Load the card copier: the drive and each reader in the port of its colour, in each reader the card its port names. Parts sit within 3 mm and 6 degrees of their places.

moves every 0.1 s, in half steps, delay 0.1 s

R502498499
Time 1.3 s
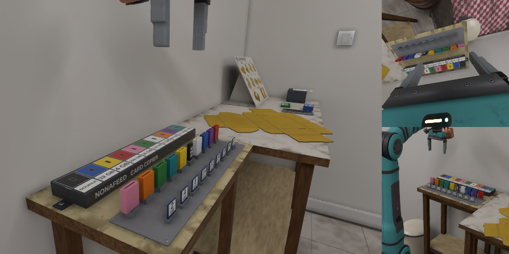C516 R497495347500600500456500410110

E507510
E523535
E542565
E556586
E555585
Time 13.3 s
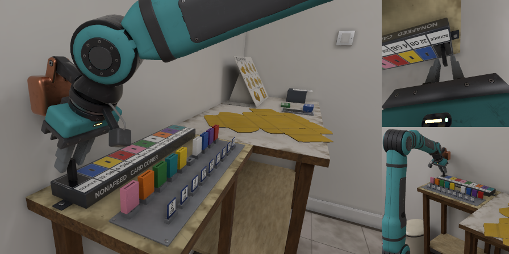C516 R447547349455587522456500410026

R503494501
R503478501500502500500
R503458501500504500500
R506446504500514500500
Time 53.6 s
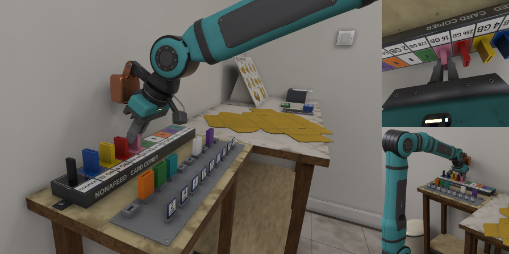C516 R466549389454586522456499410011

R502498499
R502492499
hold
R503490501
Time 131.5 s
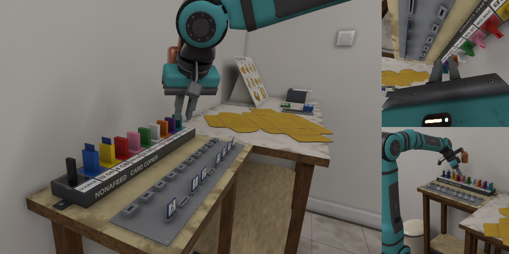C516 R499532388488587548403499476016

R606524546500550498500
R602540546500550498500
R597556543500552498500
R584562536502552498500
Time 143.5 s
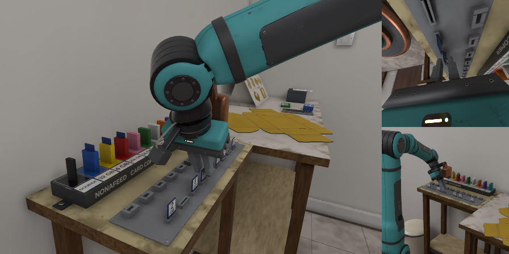C516 R510554362522587545410500543003

hold
R502494499
R502486499
R501468502500498500500
R501444502500492500500
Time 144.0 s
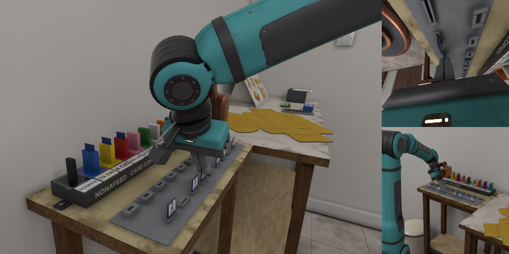C516 R510554362522587545410500543001

R495422504500480500500
R490404507500466500500
R478402514500456500500
R464406524501452502500
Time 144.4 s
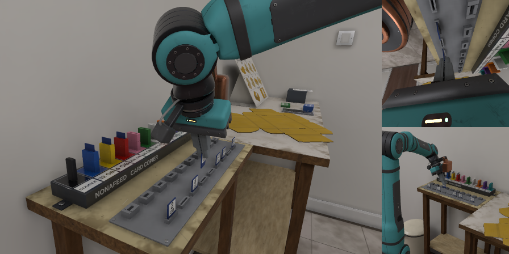C516 R509543363518587547406501535001

R453426531501450502500
R445450537500450502500
R441472539500450500500
R437484539500450500500
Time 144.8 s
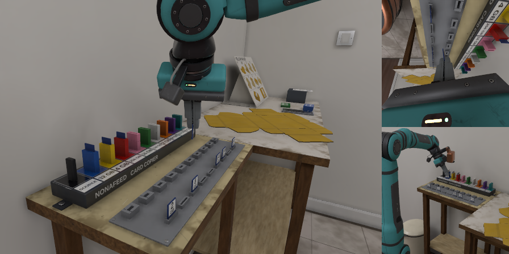C516 R502530367504587549400500508001

R436492540500450502500
R437494540500450502500
R438496540502450502500
R439498538502450502500
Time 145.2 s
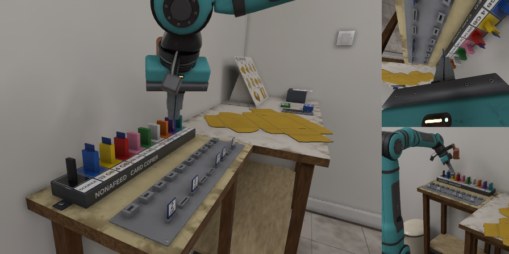C516 R491528374490587548402501479001

R437500538501448502500
R437502539499448502500
R438502540499448502500
R438504539499450502500
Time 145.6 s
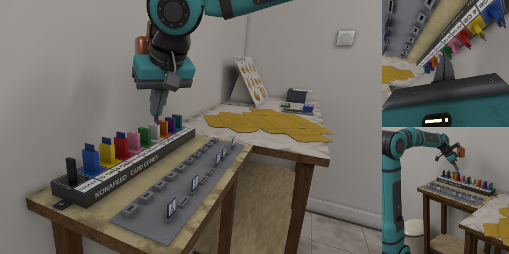C516 R481528380477587544412501452001

R443506537501450503500
R447508533500450503500
R459514525500450503500
R470524518500450503500
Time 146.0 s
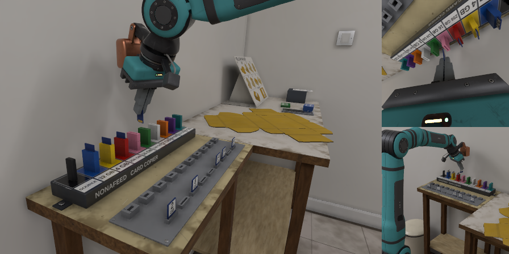C516 R471530386465587535430500429001

R482530510501454502500
R492526503501462502500
R500516500500474500500
R502506499
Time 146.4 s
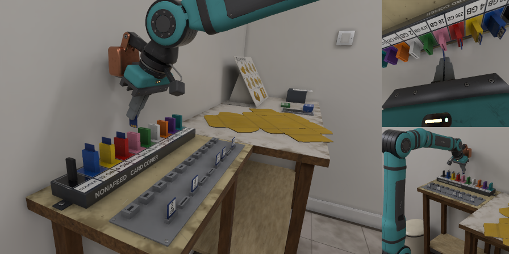C516 R466534389457587525451500413001

hold
hold
hold
R502502499
R501506497
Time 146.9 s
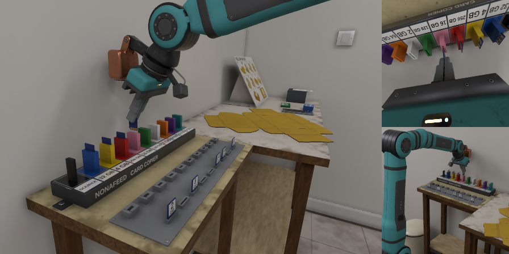C516 R466535389455587522457500410001

R501512497
R501514497
R502518499
R502520499
